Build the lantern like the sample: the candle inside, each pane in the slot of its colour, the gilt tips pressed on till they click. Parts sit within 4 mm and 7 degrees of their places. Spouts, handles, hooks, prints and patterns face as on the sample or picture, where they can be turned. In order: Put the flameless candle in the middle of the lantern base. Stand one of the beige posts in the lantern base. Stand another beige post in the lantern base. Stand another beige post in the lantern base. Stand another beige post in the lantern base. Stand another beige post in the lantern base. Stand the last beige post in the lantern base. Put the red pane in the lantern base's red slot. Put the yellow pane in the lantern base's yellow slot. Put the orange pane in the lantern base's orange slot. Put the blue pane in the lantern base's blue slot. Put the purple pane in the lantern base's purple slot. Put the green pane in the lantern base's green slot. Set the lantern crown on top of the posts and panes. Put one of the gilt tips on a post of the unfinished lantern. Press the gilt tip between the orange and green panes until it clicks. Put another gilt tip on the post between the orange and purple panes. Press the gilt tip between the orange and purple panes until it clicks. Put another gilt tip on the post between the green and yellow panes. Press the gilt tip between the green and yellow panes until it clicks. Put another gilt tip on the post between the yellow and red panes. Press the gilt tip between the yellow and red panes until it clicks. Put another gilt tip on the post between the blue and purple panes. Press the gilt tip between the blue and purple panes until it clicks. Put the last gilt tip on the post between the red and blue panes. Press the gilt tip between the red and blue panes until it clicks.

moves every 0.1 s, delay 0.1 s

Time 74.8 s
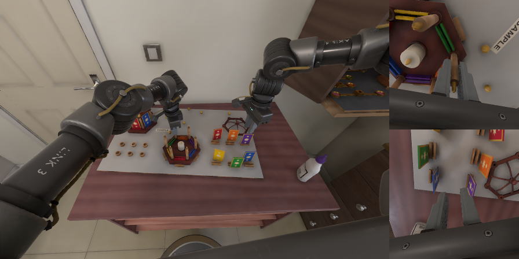C548 R557620355500600500470500595020e606528326 L476649375500600500467500595012e455560319

R467522526 L500495499
R462527530 L500489499
R461528532 L499480499
R463527531 L498471499
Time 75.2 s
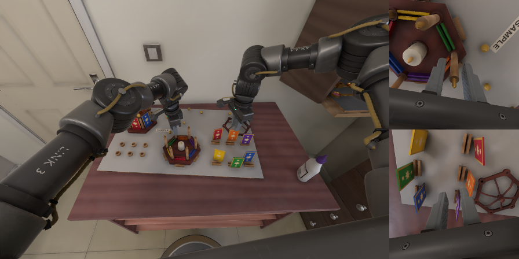C548 R544629365500600499470501595020e593533333 L476646375500600500467500595026e455559319

R468522526 L495461496
R475517520 L488455491500500500524
R483511513 L478456483e449455501
R489507508 L468463476e439457497
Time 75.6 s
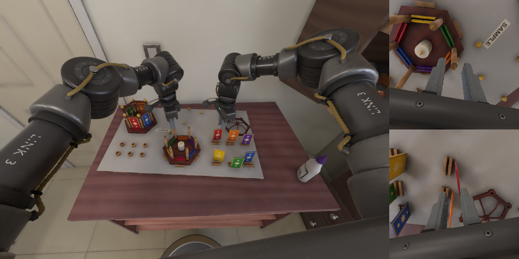C549 R533637374500600499470501595020e576541338 L473631373500600500467500595026e447548320

L460473470e434462492
R498501501 L456481467e435469488
L454488465e437477485
L453493464
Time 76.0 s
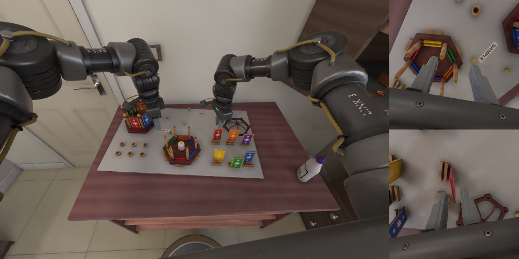C548 R531639376500600500470500595020e573543339 L458621362500600500467500595050e423533318

L453496464
L452498464
R500500500 L452499465
L454499466e451495473
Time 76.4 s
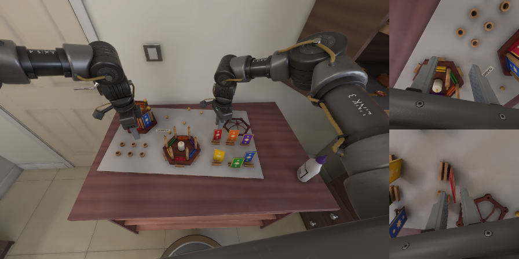C548 R531639376500600500470500595020e572543339 L440620348500600500467500595050e400529311

L457498468e457496473
L462498471e462496473
L469499476e470497477
L476499481e476499481
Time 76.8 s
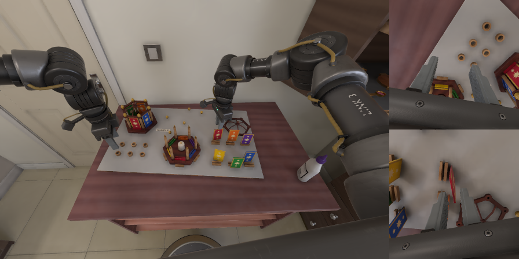C548 R531639376500600500470500595020e573543339 L424619337500600500467500595050e382528301

L484500487e484500487
L489500492
hold
hold
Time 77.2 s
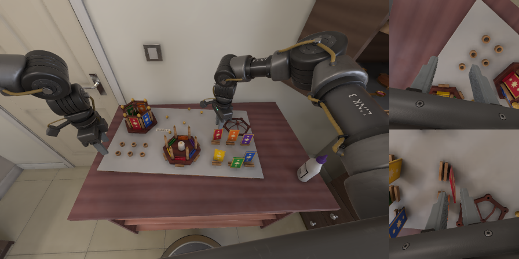C548 R531639376500600500470500595020e573543339 L418619332500600500467500595050e375528295

L500500500
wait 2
R500501499
R500504499500502500500
R501508499500504500500
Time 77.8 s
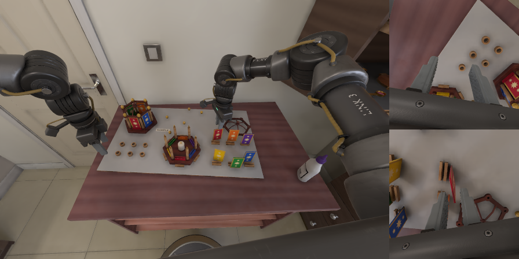C548 R531639376500600500470500595020e573543339 L418619332500600500467501595050e375527294

R501513499500505500500
R501519499500504500500
R500522499
R500522499
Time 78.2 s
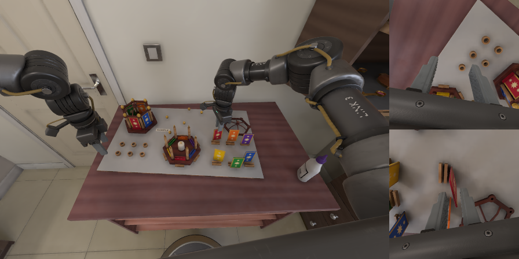C548 R531643376500600500475500597020e572546339 L418619332500600500467500595050e375527294

R500518500
R500513500
R500508500
hold
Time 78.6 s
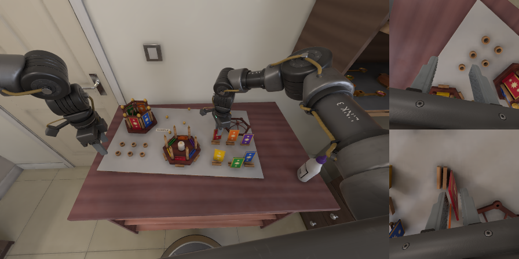C548 R531651375500600500475500597020e571551339 L418619332500600500467501595050e375527294

hold
hold
R500500500500500500480
hold
hold
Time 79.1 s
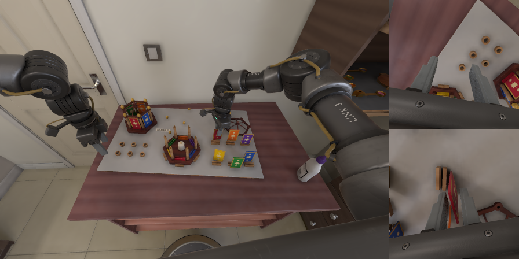C548 R531652376500600500475500597020e571552340 L418619332500600500467500595050e375527294

hold
hold
hold
R500497500
R500492500
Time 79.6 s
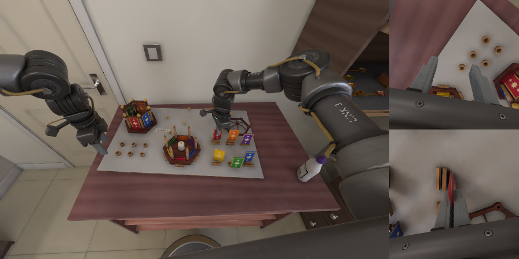C548 R531652376500600500475500597003e571552340 L418619332500600500467500595050e375527294

R500483500
R500472499
R497460498500501500500
R493450494500502500500
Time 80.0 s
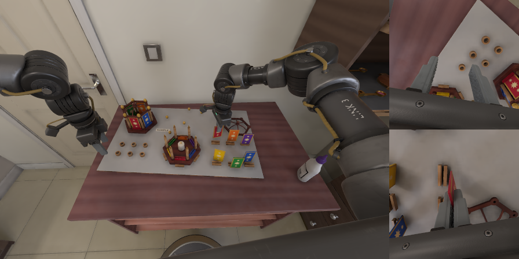C548 R531644375500600500475500597003e572548339 L418619332500600499467501595050e375527294

R484447489500503500500
R474450482500504500500
R464459475500506499500
R458468471499508499500e475476496
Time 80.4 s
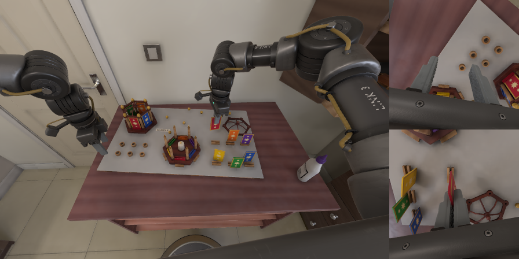C548 R524625371499600501480499598003e572536338 L418619332500600499467501595050e375527294

R453476468499509500500e467476495
R452482467500509500500e466480494
R452486466500508500500e465488495
R453488467500508500500e464488493
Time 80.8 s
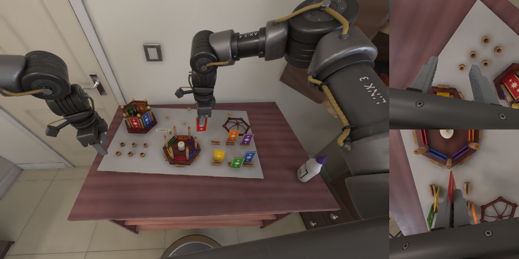C548 R506616359500600501491500600003e561527336 L418619332500600499467501595050e375527294

R456489470500508501500e464486491
R462492474500507500500e468489491
R469498478499506500500e474498494
R476507483499504500500
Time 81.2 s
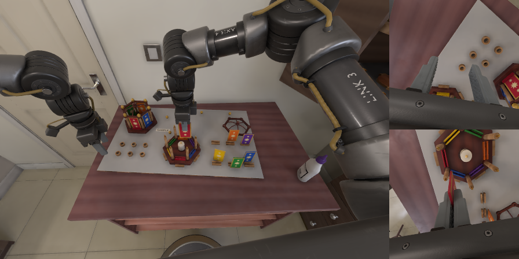C548 R490612348500600500501500600003e548522333 L418619332500600500467501595050e375528295

R485522489500503501500
R491537494
R496548497
R498551499500500500500
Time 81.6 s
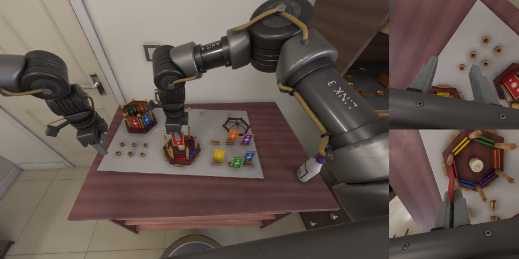C548 R484622343500600500505500600003e541528333 L418619332500600500467500595050e375528295

R500547500
R500539500
R500528500
R500519499
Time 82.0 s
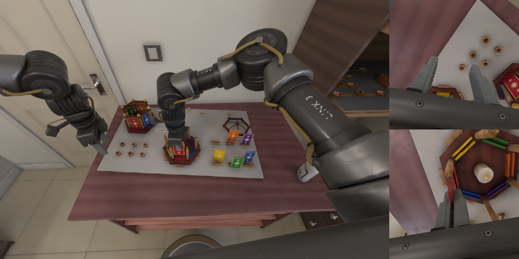C548 R484639343500600500505500600003e538540335 L418619332500600500467501595050e375528294

R501510499
hold
hold
R500500500
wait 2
R500501500
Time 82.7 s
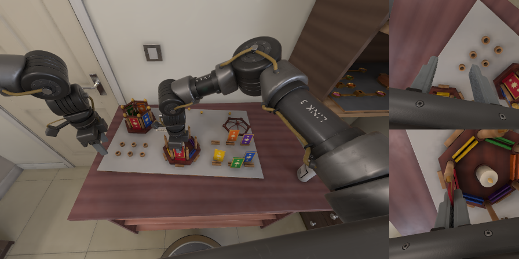C548 R484643343500600500505500600003e537544335 L418619332500600500467501595050e375528294

R500503501
R500505501
R501506500
R501506500
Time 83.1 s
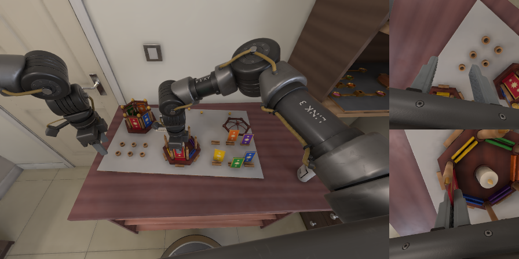C548 R484644344500600500505500600003e537545335 L418619332500600500467500595050e375528294

R501505500
R500505500
R500506500
R500506500
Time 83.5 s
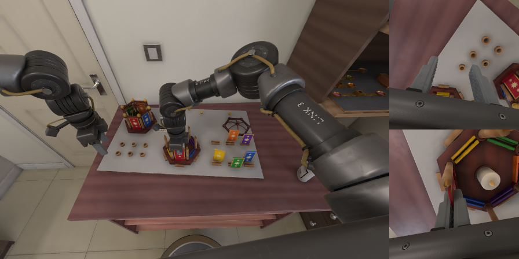C548 R484646344500600500505500600003e537547336 L418619332500600500467500595050e375528294

R500506500
R500505500
R500505500
R500505500
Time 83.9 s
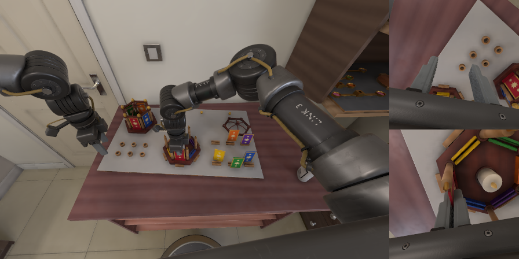C548 R484648344500600500505500600003e537548336 L418619332500600500467500595050e375528295

R500500500
hold
hold
hold
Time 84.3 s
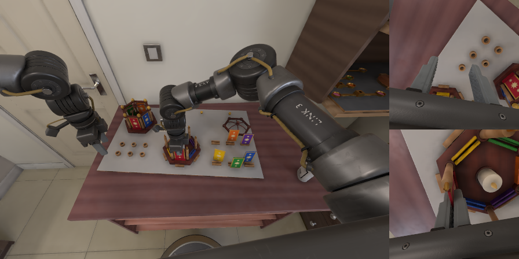C548 R484648343500600500505500600003e537548335 L418619332500600499467501595050e375528294

hold
hold
R500500500500500500513
hold
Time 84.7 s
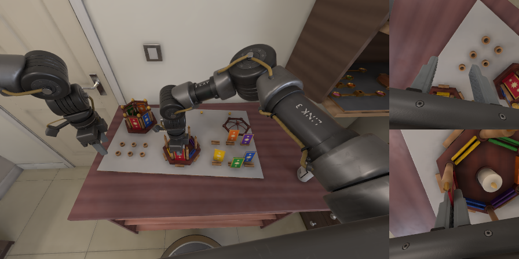C548 R484648344500600500505500600003e537548336 L418619332500600500467500595050e375528295

hold
hold
hold
R501495500
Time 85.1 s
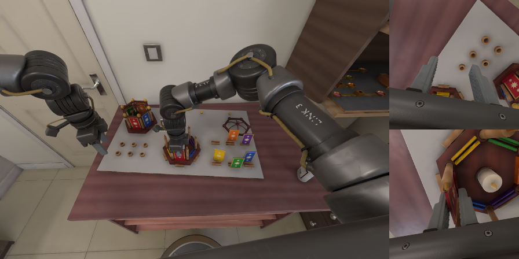C548 R484648343500600500505500600016e537548336 L418619332500600500467500595050e375528294

R501489500
R501479500500501500500
R501470499
R506464500500501500500
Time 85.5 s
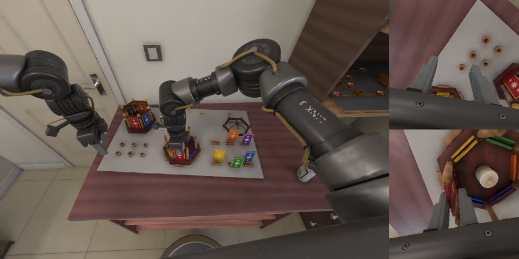C548 R484643343500600500506500600016e538545335 L418619332500600499467501595050e375528294

R512464500500502500504
R523473500500503500500
R532485500500505500500
R543499501499507500500
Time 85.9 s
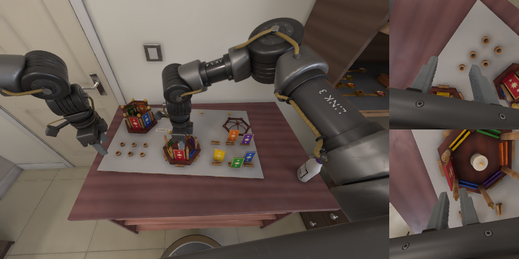C548 R490631344500600501508499600020e544536336 L418619332500600500467501595050e375528295

R550508501499508500500
R554513501499508500500
R554514501500508500500
R550513501500508500500e546506500
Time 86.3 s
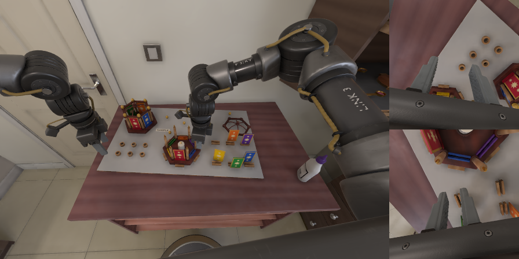C548 R509633344499600500519500598020e561537338 L418619332500600499467501595050e375528294

R545512500500507499500e538503498
R536509500500506499500e529502497
R528507500500504500500e525504497
R518504500500503500500
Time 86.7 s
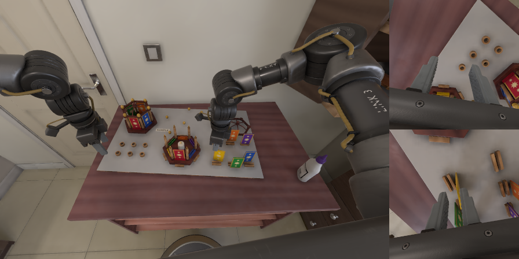C548 R525637344500600500528500596020e577538338 L418619332500600500467500595050e375527294

R512503500
R506502500
hold
R500500500
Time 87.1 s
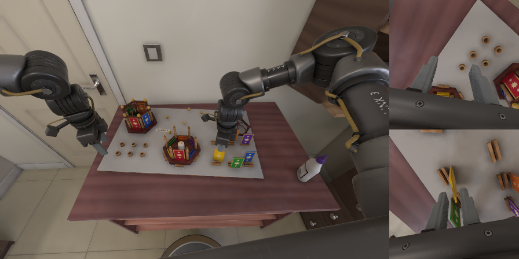C548 R530639344500600500530500596020e582540337 L418619332500600500467500595050e375528294

hold
hold
R500504499
R499509499500501500500
R499518499
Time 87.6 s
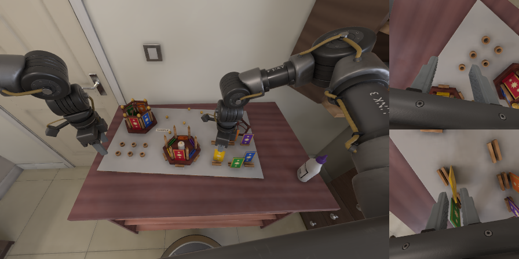C548 R530640344500600500529500596020e582540337 L418619332500600500467500595050e375528294

R500523500
R500525500
R500522500
R500515500
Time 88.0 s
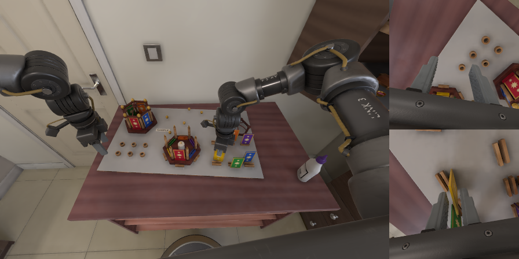C548 R529648344500600500530500595020e581546338 L418619332500600500467501595050e375528294

R501509500
R500504499
hold
R500500500
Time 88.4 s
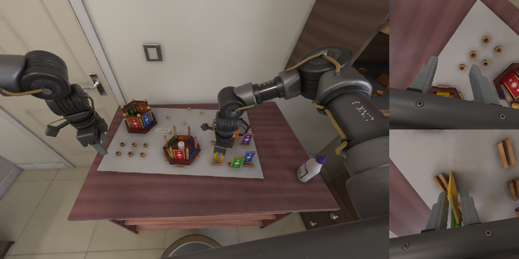C548 R529652344500600500530500595020e580549338 L418619332500600500467500595050e375528294

R500500500500500500480
hold
hold
hold
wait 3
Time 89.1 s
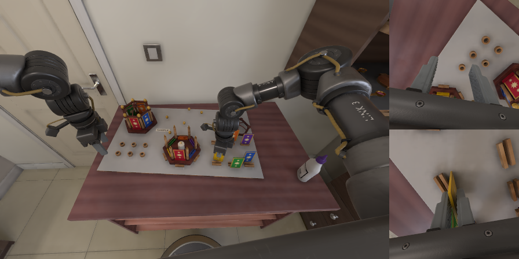C548 R529652344500600500530500595004e580550338 L418619332500600500467500595050e375528294

hold
R500499500
R500495500
R500489500
R500479500
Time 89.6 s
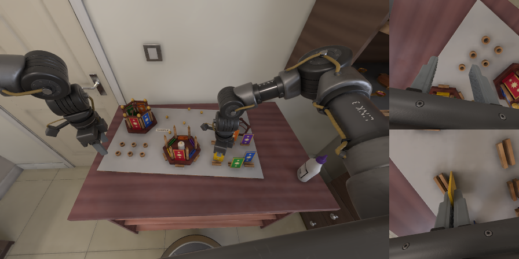C548 R529651344500600500530500595003e580549338 L418619332500600500467501595050e375528294

R500471499
R497467500500501500500
R493469500500503500500
R484472502500506500500
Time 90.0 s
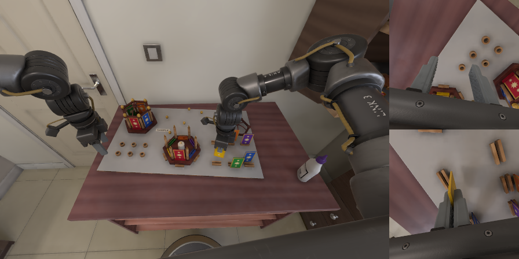C548 R529641344500600500531500595003e582542338 L418619332500600500467501595050e375528294

R475473504500510500500
R464473505500514500500e469483501
R456473506500517500500e460482500
R451474506500518500500
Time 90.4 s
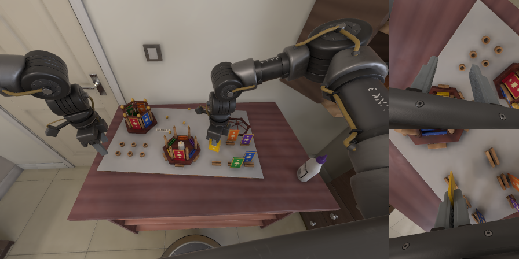C548 R520631345500600500542500591003e575536337 L418619332500600500467500595050e375528294

R448475507500520500500
R447476507500520500500e448482493
R447477507500521500500e447482490
R449478507500520500500e449486488
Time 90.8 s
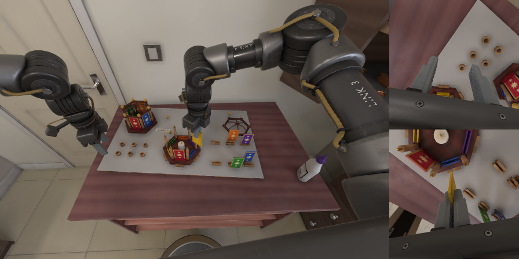C548 R501621348500600500564500577003e557530336 L418619332500600500467500595050e375528294

R451481506500519500500e451490486
R456487506501517500500e454492485
R461493505501515500500e459498486
R469505504501512501500e467509491
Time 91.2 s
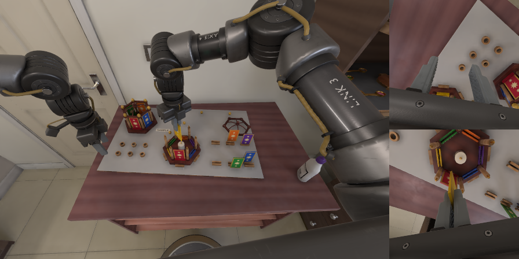C548 R482614350500600500581500558003e537525331 L418619332500600500467500595050e375528294

R476516503500510501500e474518495
R486531503500506500500e482524499
R493541502500503500500e487530502
R497547501e494535505
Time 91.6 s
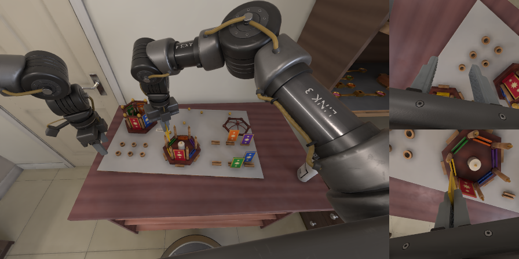C548 R472619352500600500589500546003e526530329 L418619332500600500467500595050e375528295

R499546500
R500540500
R500533499
R500522500
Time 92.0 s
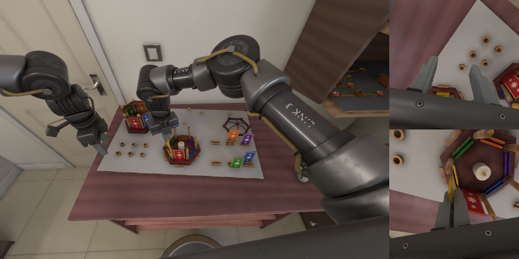C548 R471636352500600500589500546003e524543330 L418619332500600500467500595050e375528294

R500513500
R501506500
hold
R501500500500501500500
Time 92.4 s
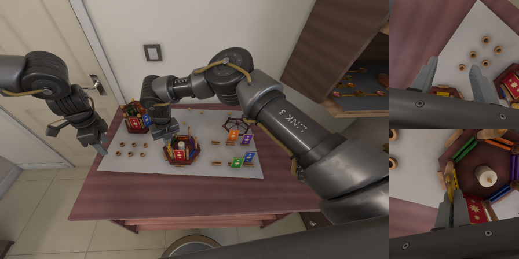C548 R471643352500600500589500546003e523548330 L418619332500600500467501595050e375528294

hold
hold
R500501499
R500502499
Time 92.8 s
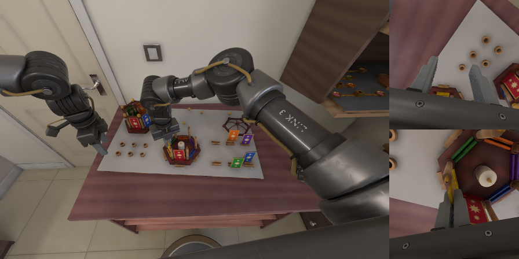C548 R471643352500600500589500545003e523548330 L418619332500600500467501595050e375528294

R500504499
R500505500
R500506500
R500505500
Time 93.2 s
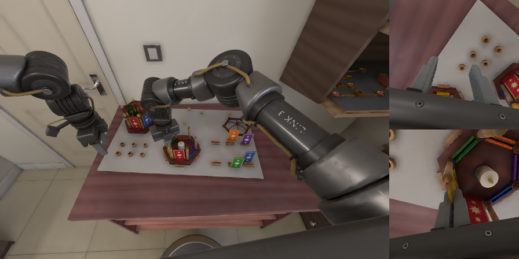C548 R471645352500600500589500545003e523549330 L418619332500600500467500595050e375528295

R500505500
R500505500
R500506500
R500506500
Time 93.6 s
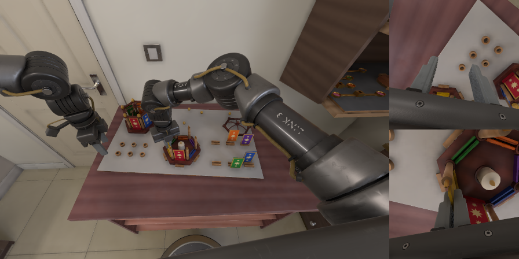C548 R471647352500600500589500545003e522551330 L418619332500600500467500595050e375528294

R500506500
R500505500
R500505500
R500500500
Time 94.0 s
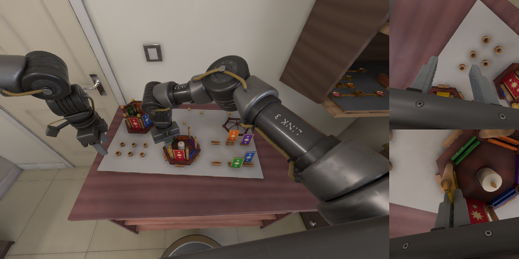C548 R471648352500600500589500545003e522552330 L418619332500600500467500595050e375528295

hold
hold
hold
hold
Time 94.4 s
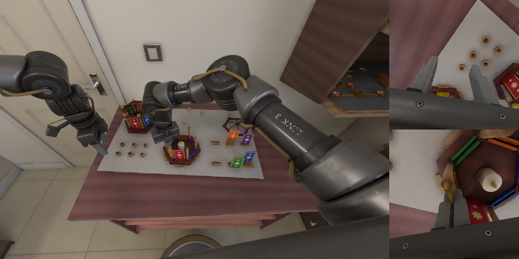C548 R471648352500600500589500545003e522552330 L418619332500600499467501595050e375528294

hold
R500500500500500500513
hold
hold
hold
